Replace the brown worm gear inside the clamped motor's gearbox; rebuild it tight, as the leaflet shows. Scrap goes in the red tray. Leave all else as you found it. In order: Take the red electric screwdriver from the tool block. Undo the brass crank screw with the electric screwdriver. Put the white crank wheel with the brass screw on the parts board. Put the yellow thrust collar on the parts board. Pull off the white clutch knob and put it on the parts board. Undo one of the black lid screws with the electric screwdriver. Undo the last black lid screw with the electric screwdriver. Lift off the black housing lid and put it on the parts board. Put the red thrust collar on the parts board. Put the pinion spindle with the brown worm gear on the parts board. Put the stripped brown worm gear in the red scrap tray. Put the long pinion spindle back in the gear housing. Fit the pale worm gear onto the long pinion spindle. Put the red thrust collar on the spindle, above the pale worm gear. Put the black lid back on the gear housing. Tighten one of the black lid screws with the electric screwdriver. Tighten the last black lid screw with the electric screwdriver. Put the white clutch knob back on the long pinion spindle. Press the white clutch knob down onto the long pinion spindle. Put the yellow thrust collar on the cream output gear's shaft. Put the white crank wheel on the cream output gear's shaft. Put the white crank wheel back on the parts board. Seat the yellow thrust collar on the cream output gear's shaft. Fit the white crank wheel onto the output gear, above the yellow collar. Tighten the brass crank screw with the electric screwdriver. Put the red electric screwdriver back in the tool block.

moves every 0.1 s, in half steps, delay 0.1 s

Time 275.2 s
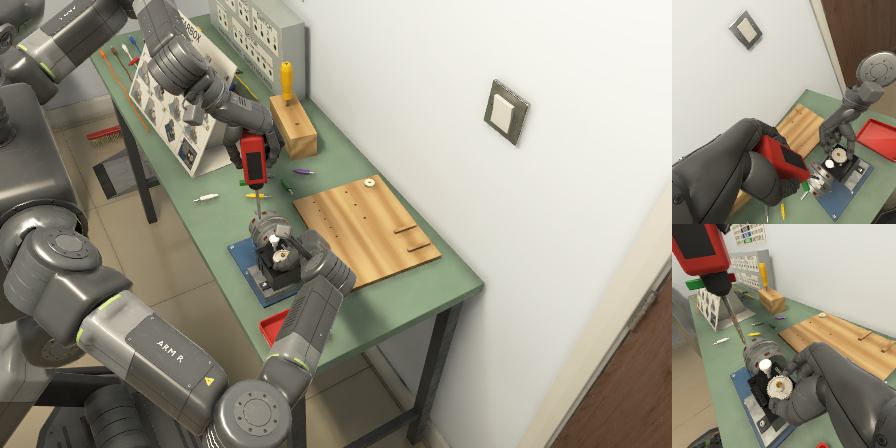C546 R485727442439574527541500591018t516524625i515569625m507545563r490543556l478542551e480683333 L470678459501600499402501481036t515480624i522430625m505429625r487432621l473433609e410629527

R498488500 L430498584502488502500e418508562
R498484500 L430496584502488502500e413506555
R498486498 L434496580502488502500e414510549
R498490500 L440496572500488502500e416512542
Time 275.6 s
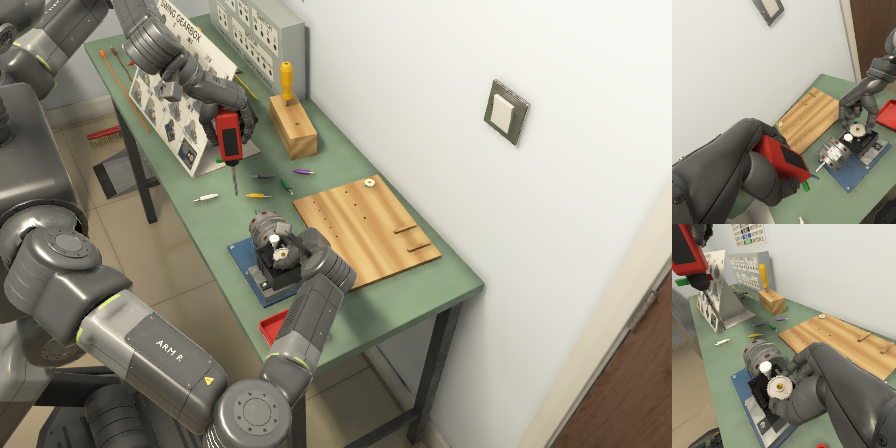C546 R485726442439574527541500591018t516524625i515569625m507545563r490543556l478542551e481682333 L457678476500600499404500472036t515480624i522430625m505429625r487432621l473433609e394630539

R498492500 L450496560500490500500e427512532
R498494500 L460496546500492500500
R498492500 L473496531
R498490500 L483496519502498502500
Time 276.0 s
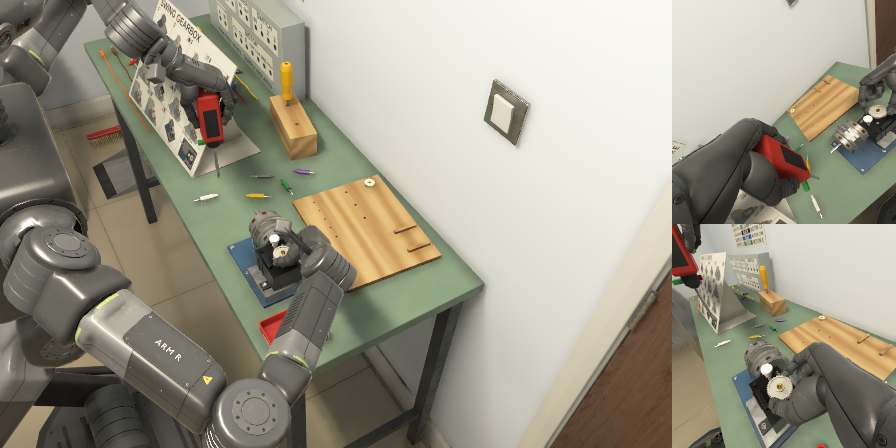C546 R485724442439574527541500591018t516524625i515569625m507545563r490543556l478542551e481682333 L447677488501600499406500466036t515480624i522430625m505429625r487432621l473433609e379633546

R500482500
R504476499500502500500
R520470500500504500500
R541474500500506500500e509486506 L498496500
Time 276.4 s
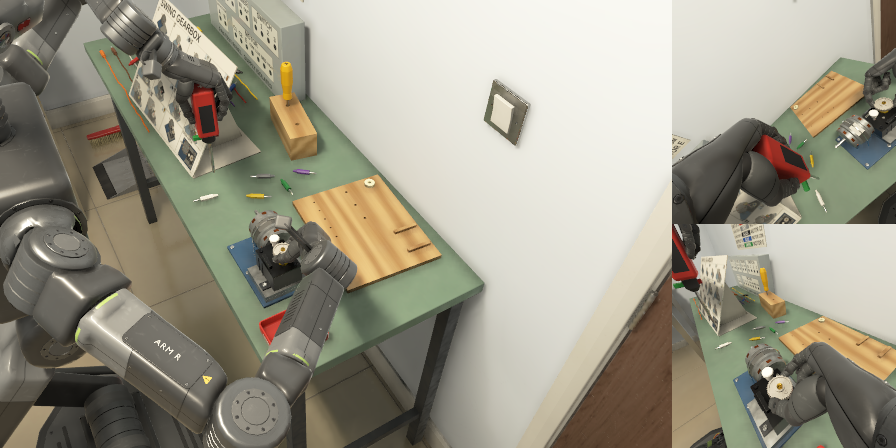C546 R485721442439574527541500591018t516524625i515569625m507545563r490543556l478542551e481681333 L445677491500600500406500465036t515480624i522430625m505429625r487432621l473433609e376633547

R570488503500510500500
R590502503500514500500
R602514503500516500500
R606520502500516500500
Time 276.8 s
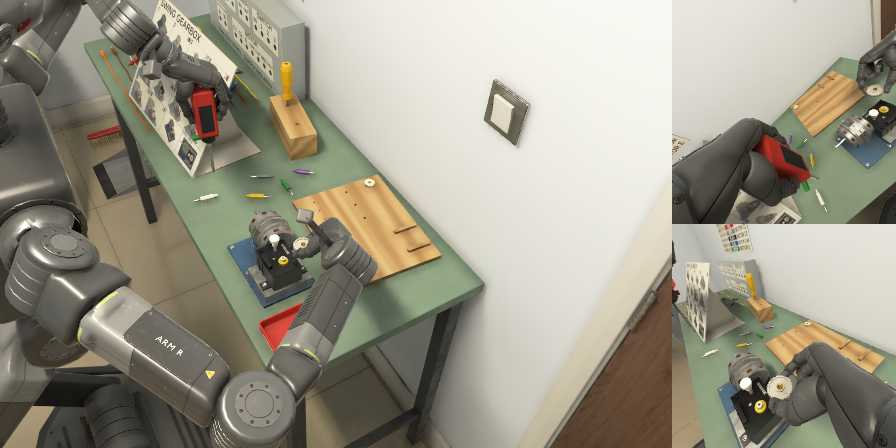C546 R497719443440574531547500588018t516524625i515569625m507545563r490543556l478542551e483680335 L445677491500600500406500465036t515480624i522430625m505429625r487432621l473433609e376634547

R596540502500514500500
R580560503500512498500
R545578502
R516580501500504498500e496532523
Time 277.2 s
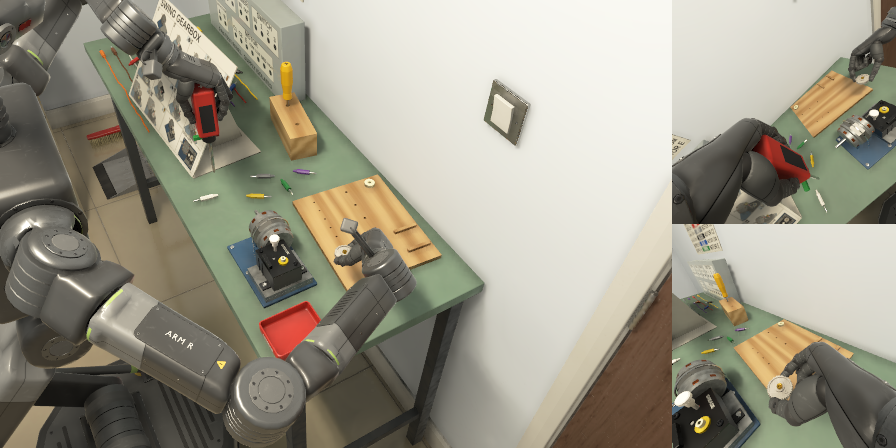C546 R517727444443574537555500584018t516524625i515569625m507545563r490543556l478542551e485685343 L445677491500600500406500465036t515480624i522430625m505429625r487432621l473433609e376633547

R500570500e495526515
R498554500
R498532500
R498516500
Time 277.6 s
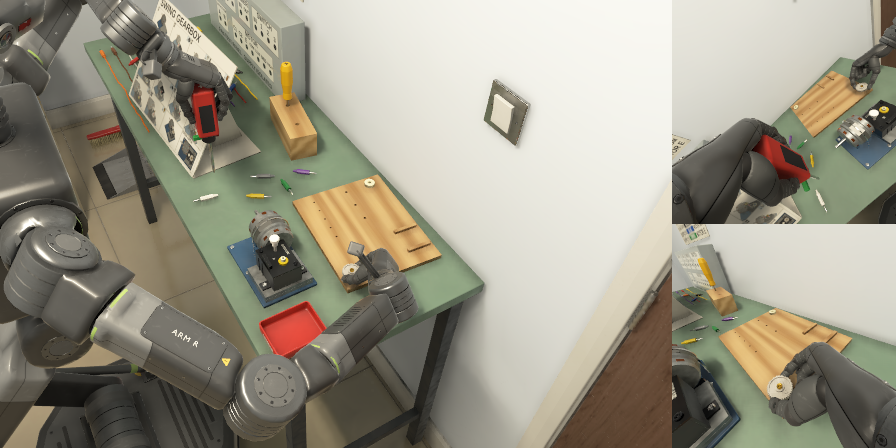C546 R519741444444574538556500583018t516524625i515569625m507545563r490543556l478542551e484690348 L445677491500600500406500465036t515480624i522430625m505429625r487432621l473433609e376633547

hold
hold
hold
hold
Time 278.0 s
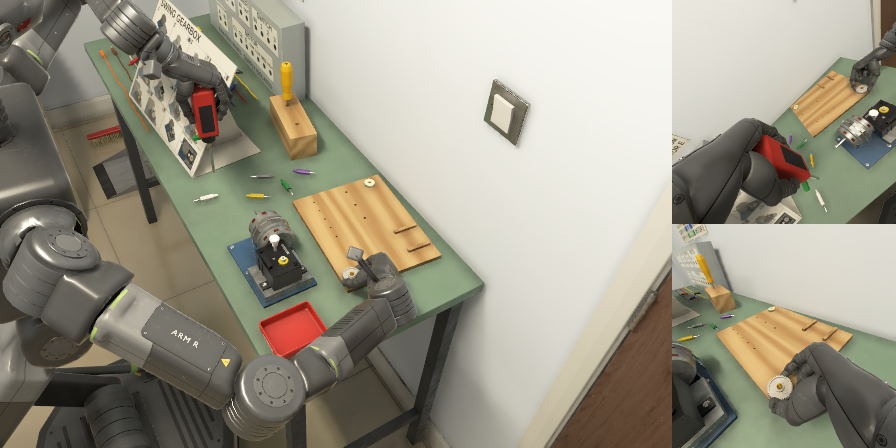C546 R520743444445574538556500583018t516524625i515569625m507545563r490543556l478542551e484691348 L445677491500600500406500465036t515480624i522430625m505429625r487432621l473433609e376633547

L500498500
Rt503540483
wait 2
Rt502536487i506465485
Rt501524494i502482496m500500501
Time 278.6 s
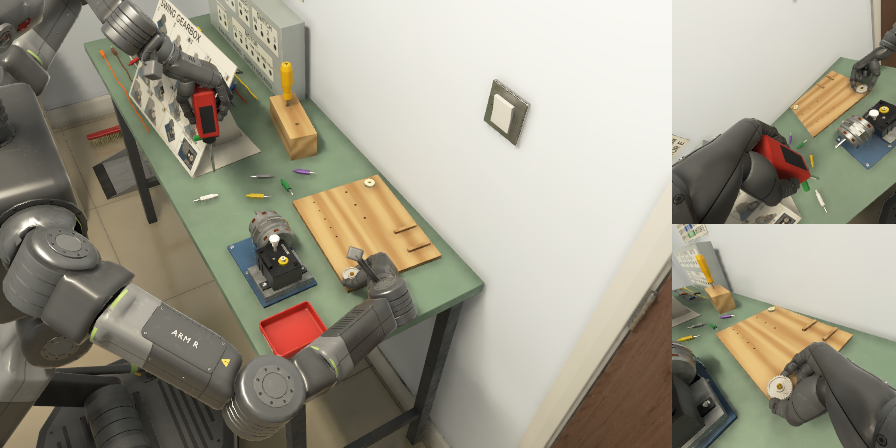C546 R520743444445574538556500583018t516524625i515569625m507545563r490543556l478542551e484691348 L445678491500600500406500465036t515480624i522430625m505429625r487432621l473433609e376634547

Rt500502501i500506502m500499505r500499502l501499501
Rt499476501i499527501m500500507r500499504l500499501
Rt499467499i499531499m500499510r500499506l501497505
Rt500469498i500527498r500499504l500498505
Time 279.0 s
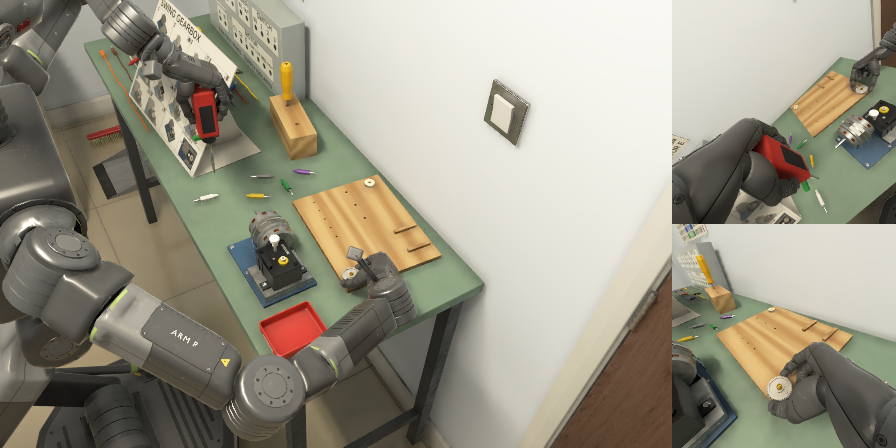C546 R520742444445574538556499583034t515514627i515581628m507544569r490542559l478541552e484691348 L445678491500600500406500465036t515480624i522430625m505429625r487432621l473433609e376634547

Rt500481496i501519495 Li499521494m500513495r501506498
Ri501512496r500500502l500500502
Ri500506498r500500502l501500502
Ri500501500
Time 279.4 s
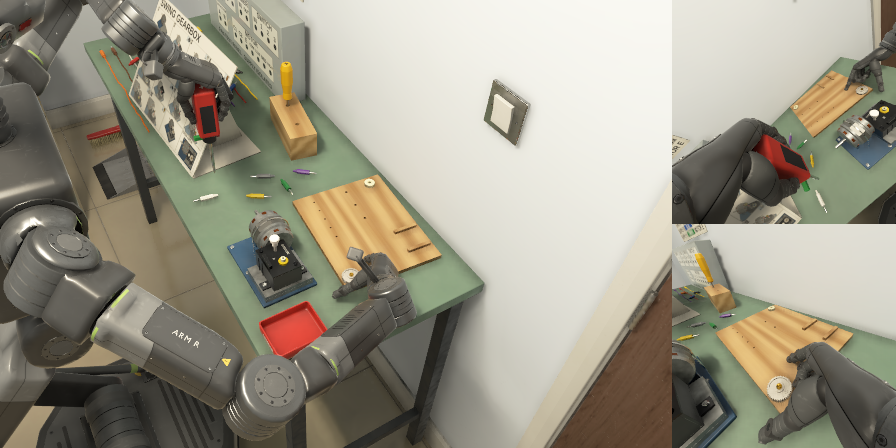C546 R520743444445574538556500583072t515488623i515607623m507543574r490541562l478539557e484692348 L445678491500600500406500465036t515480624i522430625m505429625r488432621l473433609e376634547

R498492498t500510501i500492502r500499503l501500503
R498482498t500516501i500487502l500500502
R494468499t500516498i500488501
R488452500500500498500t500513492i500487495
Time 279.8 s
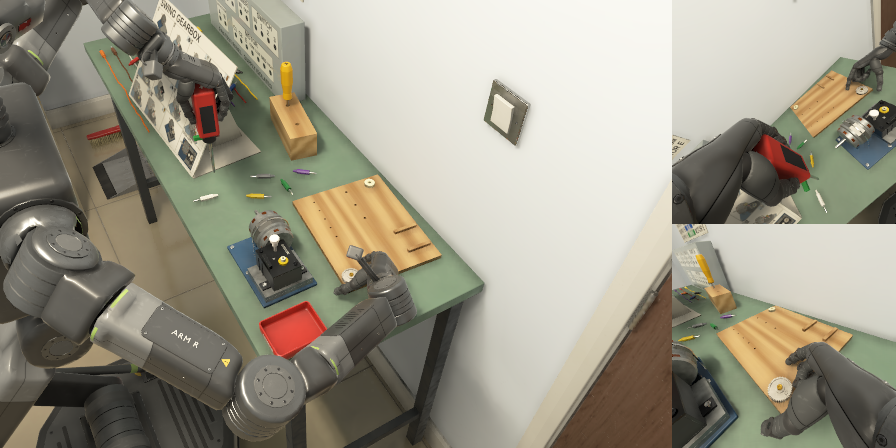C546 R519741444445574538556500583056t515499624i515597625m507543574r490540566l479539560e484691348 L445678491500600500406500465036t515480624i522430625m504429625r488432621l473433609e376634547

R475436499497498493500t501513484i500487488
R457426498493498487500t501510485i501486483
R436424498488498482500t501510490i501489487
R424436498483496475500t500510496i501490494
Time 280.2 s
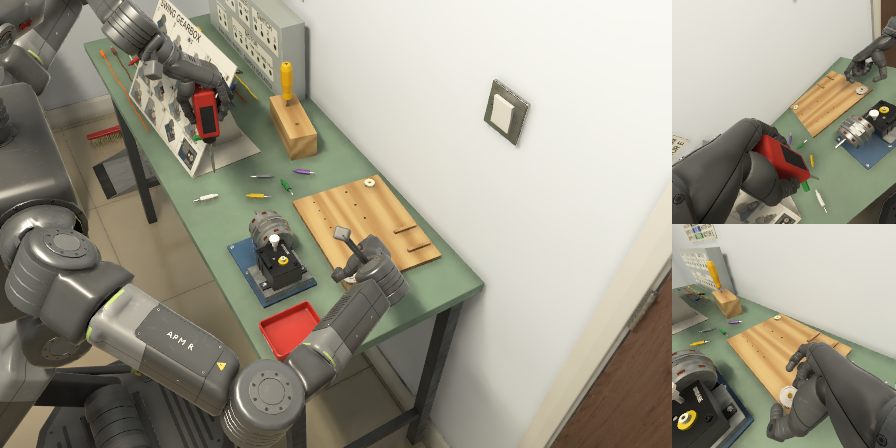C546 R514729444449579535556499583031t516515609i516579611m507543574r490540566l479539560e484685342 L445678491500600500406500465036t515480624i522430625m504429625r488432621l473433609e376634547

R425452500482496471500t499502500i499499500e501446471
R429470501480496471500t500509497i501492497m500500498r500500498l500500498
R433482500480496471500t500501500i500497500m499500500r500500501l501500500
R437490500480494469500t501502500r500500501
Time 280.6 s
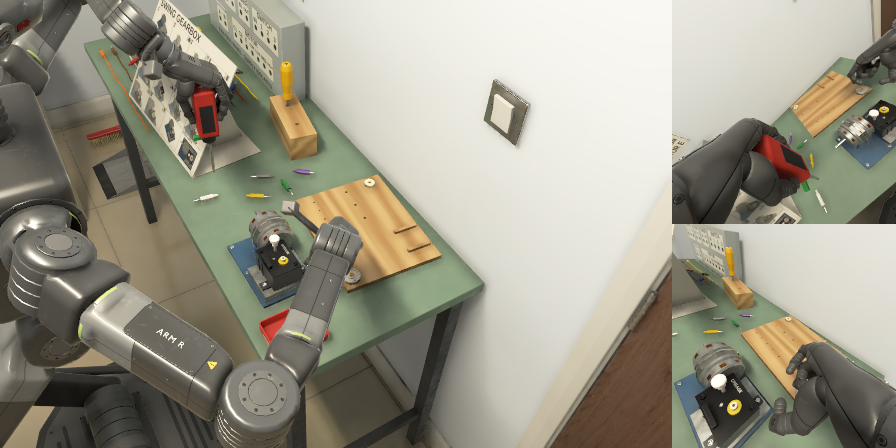C546 R500722443465591523553499584019t516523606i517571607m507544573r490540565l478539559e484675335 L445678491500600500406500465036t515480624i522430625m504429625r488432621l473433609e376633547

R439494499480494469500t501500501i500500501m500500501r500500501l500500501
R441496501480496469500t501504499i501494498m500500499r500500499l500500499
R445502500480496469500t500500499i500499500m501500500r499500500l499500500
R453504501482496471500t500499500i500501500l501500500
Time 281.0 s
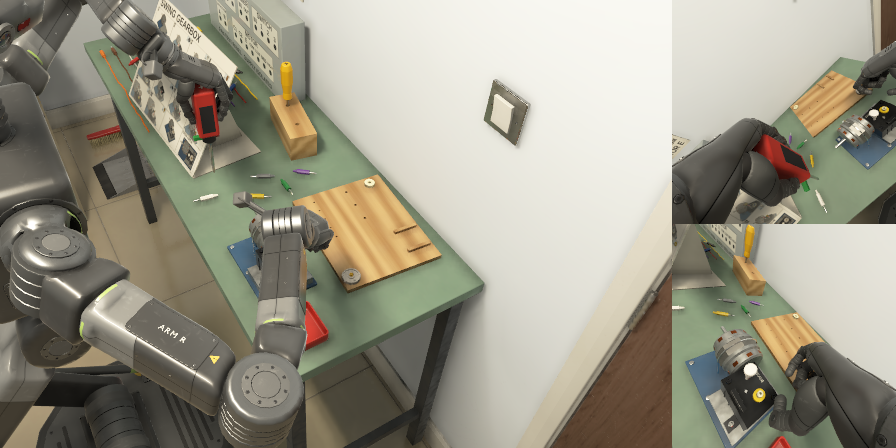C546 R489721442484598509551500586015t517526606i517567607m506543574r490540566l479539559e485673337 L445678491500600500406500465036t515480624i522430625m504429625r488432621l473433609e376634547

R468512502485496476500m500500501r500500501l500500501
R482524501491498483500
R492528500494498491500
R498524498
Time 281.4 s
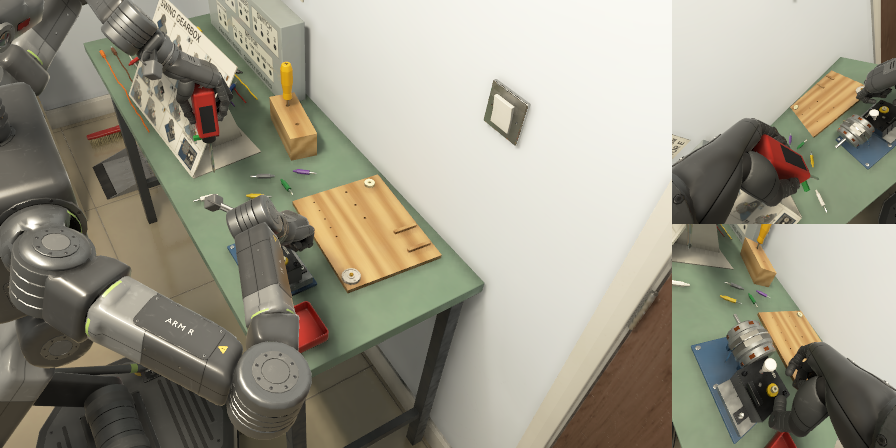C546 R484725442499600501549500587018t517524606i517570607m506543574r490540566l478539560e487675342 L445678491500600500406500465036t515480624i522430625m504429625r488432621l473433609e376633547

R500514500
hold
hold
hold
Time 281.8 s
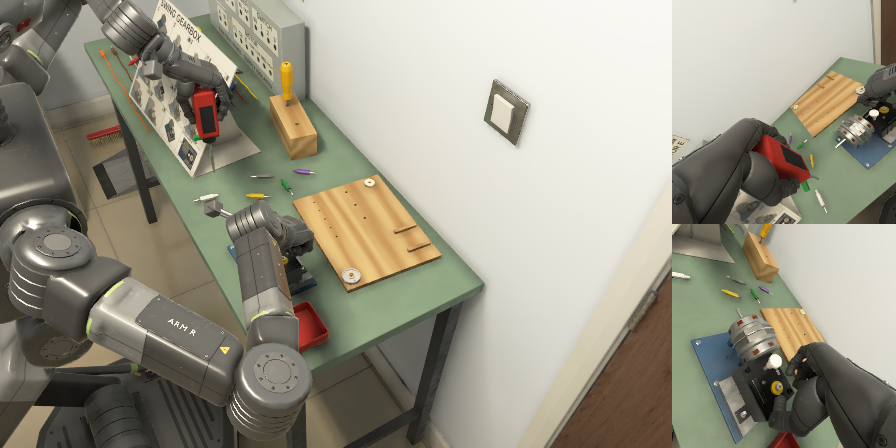C546 R484728442500600500549500587018t517524606i517570607m506543574r490540566l478539560e487677343 L445678491500600500406500465036t515480624i522430625m504429625r488432621l473433609e376633547

R498506498
R498514498
R498520498
R498518500
R498514500e500500502
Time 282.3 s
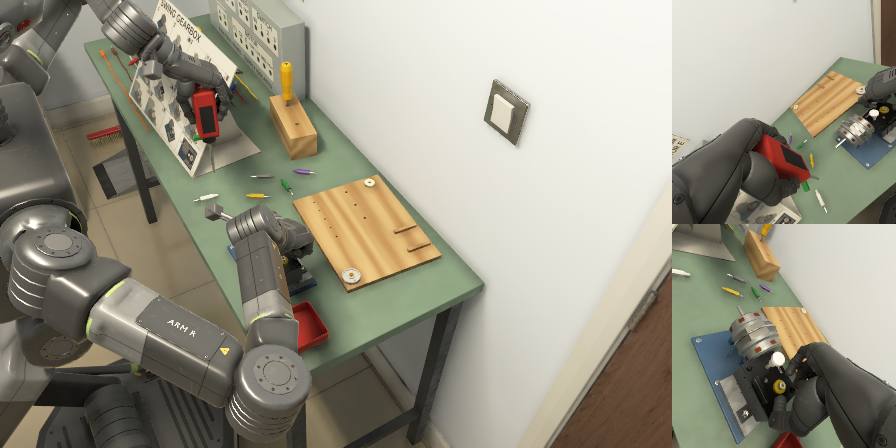C546 R484730442500600500549500587018t517524606i517570607m506543574r490540566l478539560e487678342 L445678491500600500406500465036t515480624i522430625m504429625r488432621l473433609e376633547

R500506500
hold
R500500498
hold
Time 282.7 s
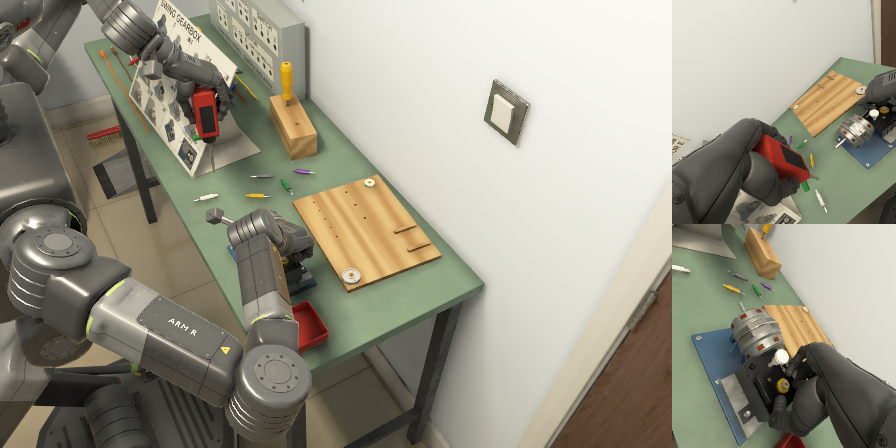C546 R485732442500600500549500587018t517524606i517570607m506543574r490540566l478539560e487678343 L445678491500600500406500465036t515480624i522430625m504429625r488432621l473433609e376633547

hold
Rt500505500i500496501
hold
Ri500496501
R498502498i500495500
Rt500501500i500495500
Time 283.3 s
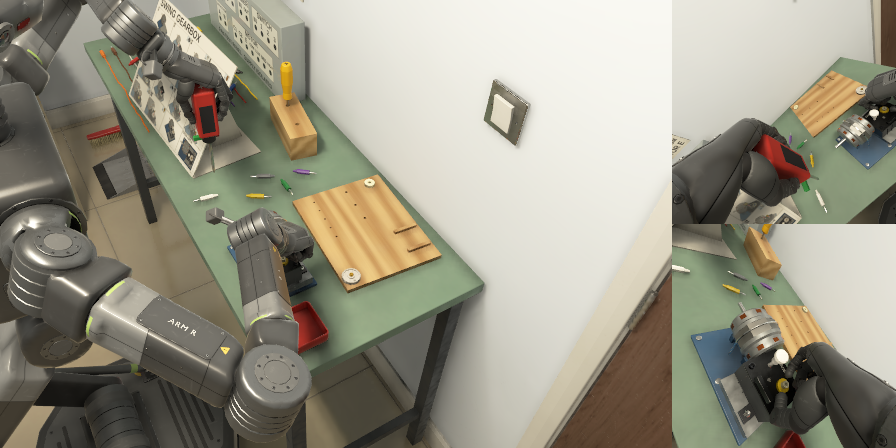C546 R485732442500600500549500587012t517528606i517566608m506543574r490540566l478539560e487678343 L445678491500600500406500465036t515480624i522430625m504429625r488432621l473433609e376633547

Rt500501500i500495500
R498500498t500502500i500496500
Rt500503500i500496500
Rt500500499i500499500r500500499l501500499
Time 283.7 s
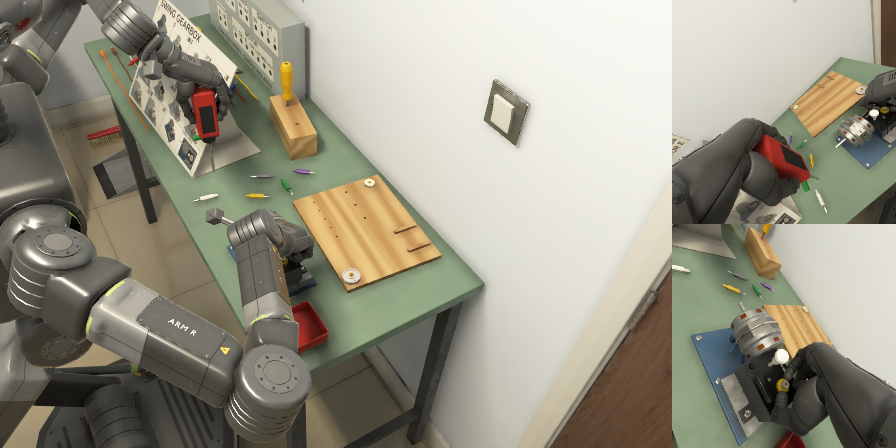C546 R484732442500600500549500587008t517530606i518562607m506543574r490540566l478539560e487678342 L445678491500600500406500465036t515480624i522430625m504429625r488432621l473433609e376633547

Rt501502498i501497498m500500497r500500497l501500497
hold
Rt501504499i501496499m500500497r500500497
R498500500m500500497r500500497l500500497
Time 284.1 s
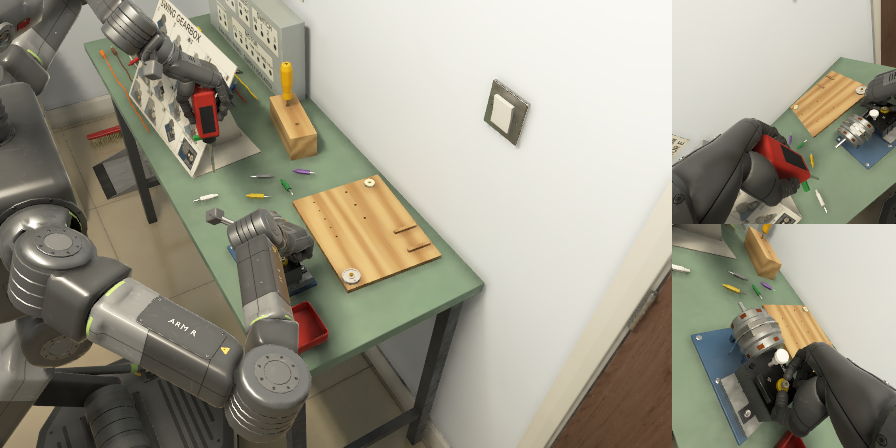C546 R485732442500600500549500587007t517531605i518561607m506543572r490540564l479539558e487678342 L445678491500600500406500465036t515480624i522430625m504429625r488432621l473433609e376633547

Ri500496499m500500497r500500497
Rt500502499m500500497r500500497
R500498500m500500497r500500497l501501498
R500494500
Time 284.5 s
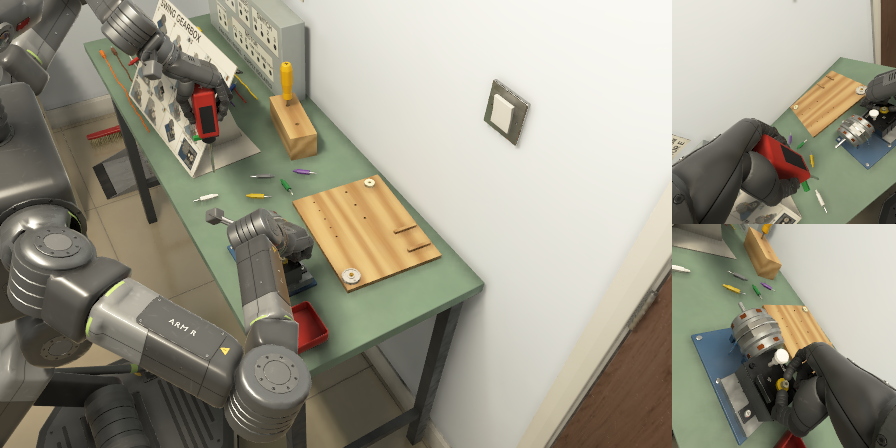C546 R484732442500600500549500587006t518531606i518561608m506543569r490540561l479539555e487678342 L445678491500600500406500465036t515480624i522430625m504429625r488432621l473433609e376633547

R498488500m500500497r500501498l500501498
R498484500t500500499m500501498l500501499
R498480500i501497499m500501500r499502500l500501500
R498480500m500500502r499501501l500500501
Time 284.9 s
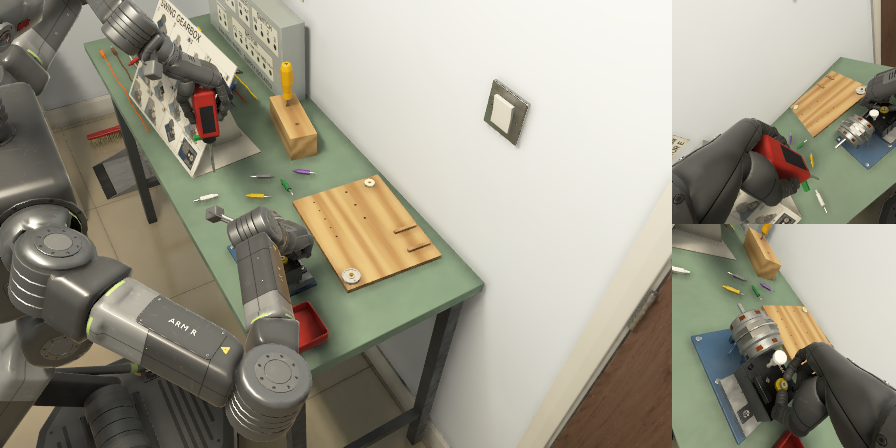C546 R485731442500600500549500587006t518532606i518561608m506544565r490541558l479540553e487677343 L445678491500600500406500465036t515480624i522430625m504429625r488432621l473433609e376633547

R498478500t500501500l500500502
R498476498i500498499r500500501
R500472500500502498500
R510468512500506500500
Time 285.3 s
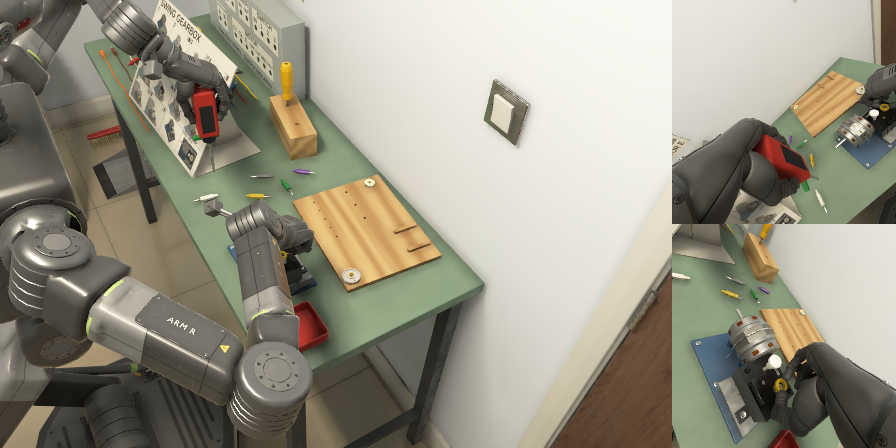C546 R484727442500600500549500587006t518531606i518561608m506544567r490541559l478541554e487676343 L445678491500600500406500465036t515480624i522430625m504429625r488432621l473433609e376633547

R526466530500508500500
R548474550500510500500
R561484566500512500500
R573494576500512500500e522498575
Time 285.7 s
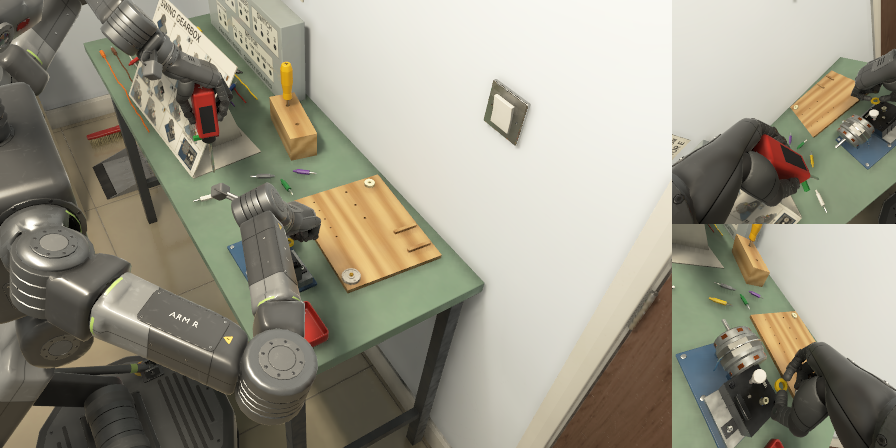C546 R489721447500600500553500585006t518531607i518561608m506544567r490541560l478541554e490674348 L445678491500600500406500465036t515480624i522430625m504429625r488432621l473433609e376633547

R576500577500512498500
R575514575500510498500
R571532572500510498500t500502499i501496499m500500501
R561556564502508500500t500503499
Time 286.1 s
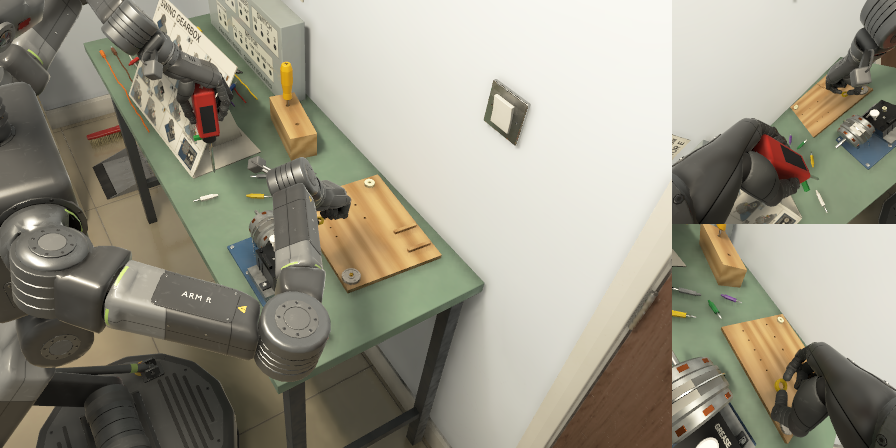C546 R504722462500600499559501580006t518531607i518561608m506544567r490541560l478541554e494675363 L445678491500600500406500465036t515480624i522430625m504429625r488432621l473433609e376633547

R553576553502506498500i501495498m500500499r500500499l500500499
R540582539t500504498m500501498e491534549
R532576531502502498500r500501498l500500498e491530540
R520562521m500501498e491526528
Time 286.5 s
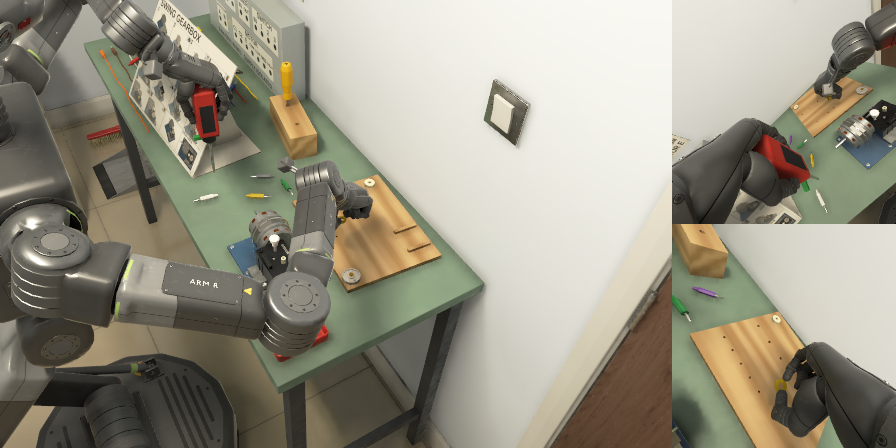C546 R515735474499600499563501578006t518531607i518560608m506544567r490541559l478541554e493681376 L445678491500600500406500465036t515480624i522430625m504429625r488432621l473433609e376633547

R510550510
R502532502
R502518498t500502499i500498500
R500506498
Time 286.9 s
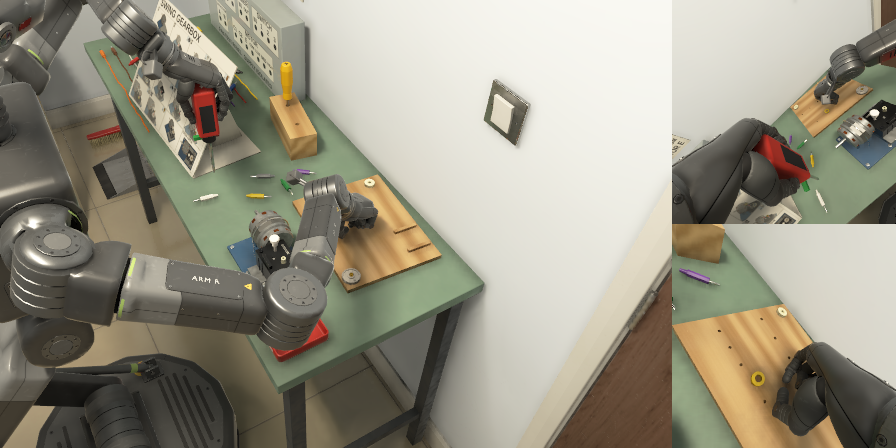C546 R518745477500600500563500578001t518535605i519556606m506545565r490542558l478541552e491685380 L445678491500600500406500465036t515480624i522430625m504429625r488432621l473433609e376633547

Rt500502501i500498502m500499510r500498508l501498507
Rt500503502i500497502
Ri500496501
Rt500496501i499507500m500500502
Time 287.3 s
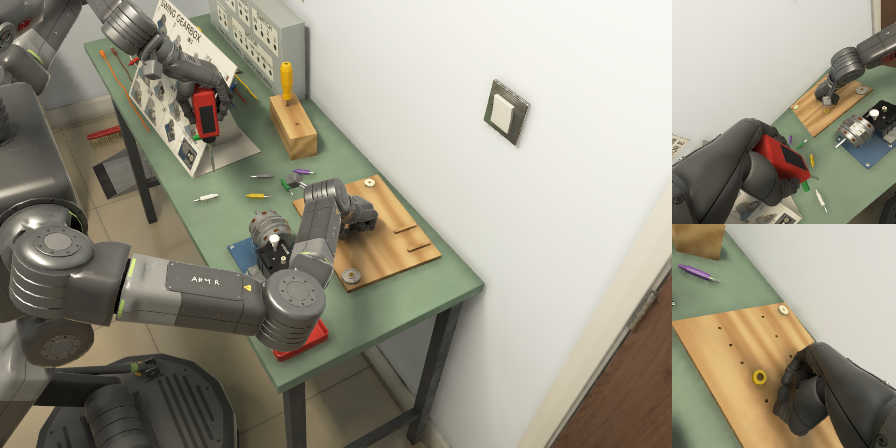C546 R518746477500600500563500578000t518537606i519554608m506543572r490540564l479539558e491686380 L445678491500600500406500465036t515480624i522430625m504429625r488432621l473433609e376633547

Rt499489500i498514499
Rt499486500i498518499
Rt499489501
Ri499506500
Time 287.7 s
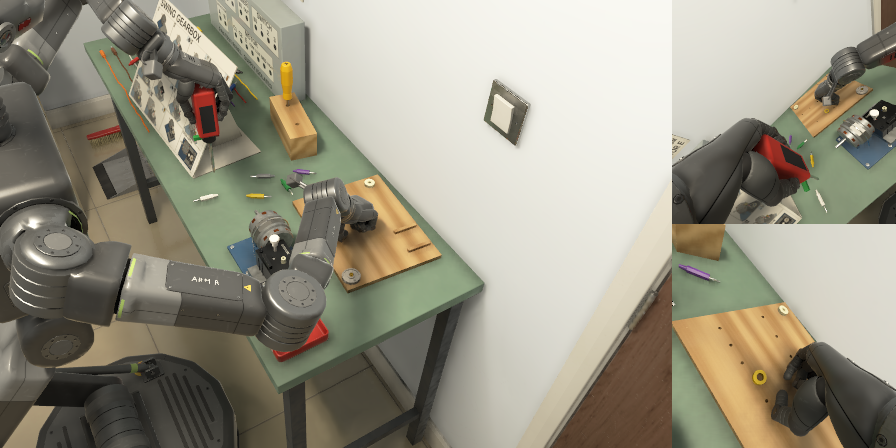C546 R518746477500600500563500578011t517529607i517566607m506543574r490540566l479539559e491686380 L445678491500600500406500465036t515480624i522430625m504429625r488432621l473433609e376633547

Rt500497500
hold
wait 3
R500494498
R500488498
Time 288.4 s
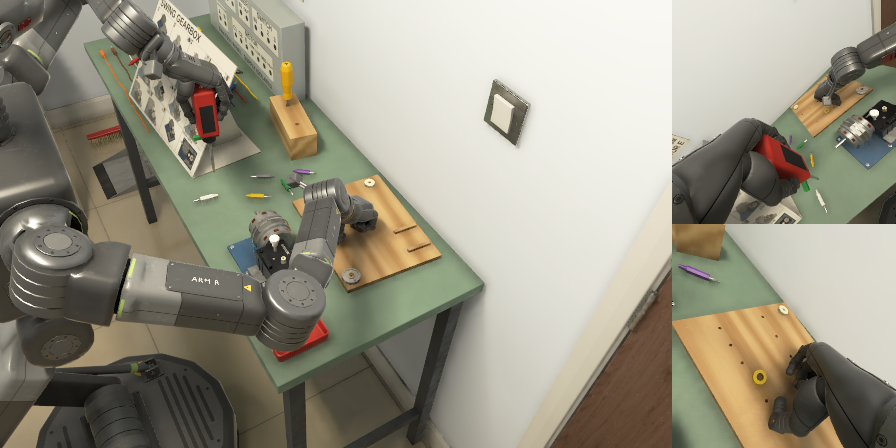C546 R518746477500600500563500578020t517522607i517572607m506543574r490540566l479539559e491686380 L445678491500600500406500465036t515480624i522430625m504429625r488432621l473433609e376633547

R495480497
R488472492
R479468486
R469472477
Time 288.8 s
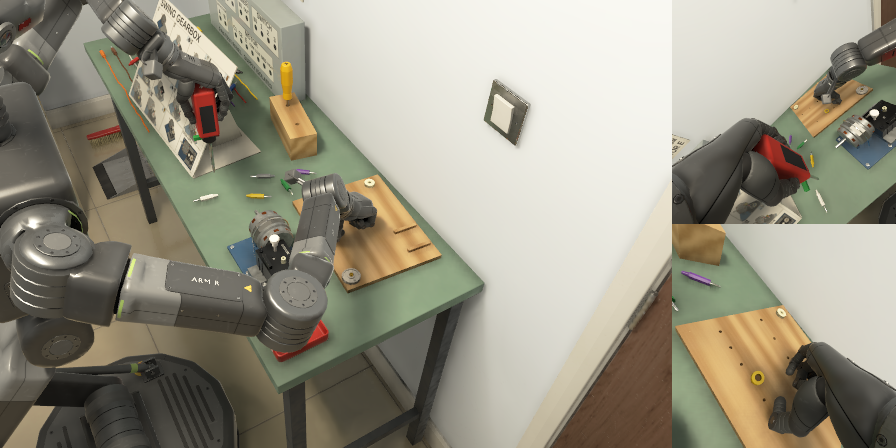C546 R517743476500600500563500578020t517522607i517572607m506543574r490540566l479539559e491684379 L445678491500600500406500465036t515480624i522430625m504429625r488432621l473433609e376633547

R463480474
R467488476
R477492484
R486494492
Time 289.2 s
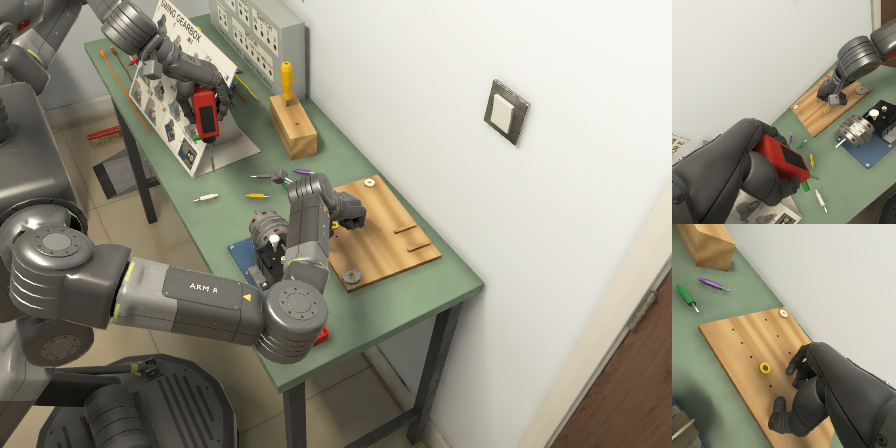C546 R511739472500600500563500577020t517522607i517572607m506543574r490540566l479539559e492684374 L445678491500600500406500465036t515480624i522430625m504429625r488432621l473433609e376633547

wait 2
R500498498
Rt500499502i500502504m500500502
Rt501493510i500510513m499502516
Rt502480516i501523517m498514536
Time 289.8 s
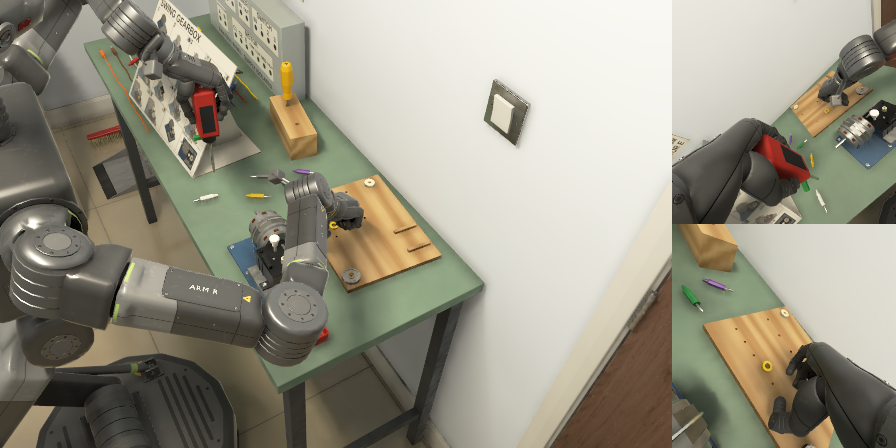C546 R510739471500600500563500578021t517522607i517572608m506543574r490540566l479539559e492684373 L445678491500600500406500465036t515480624i522430625m504429625r488432621l473433609e376633547

Rt499471514i505529512m499545547
Rt499474507m501559534
Rt498484501i506508500m502544515
Rt498494499i504503499m502526501
